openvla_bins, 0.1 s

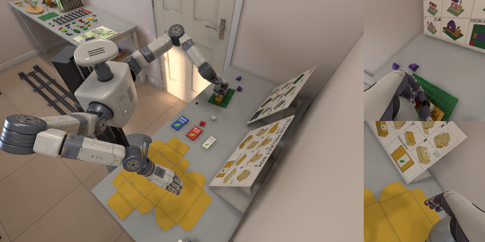R -64 260 819, 2 63 78, 97 17 -16, 96, tips 15 -12 123, 21 106 124, 4 106 125, -13 107 122, -28 104 102. L 247 -172 1220, 8 72 69, -85 41 -33, 4, tips 18 -33 107, 19 -58 108, 7 -45 63, -10 -43 56, -22 -42 51. Base. Camera 930, -2 -63 -78

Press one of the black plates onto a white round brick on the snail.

128 128 128 128 128 128 255 128 128 128 128 128 128 128 128 128 128 128 128 128 128 128 129 127 126 128 128 128 6 128 130 130 128 126 129 128 128 128 128 128 128 128 128 128 128 128 128
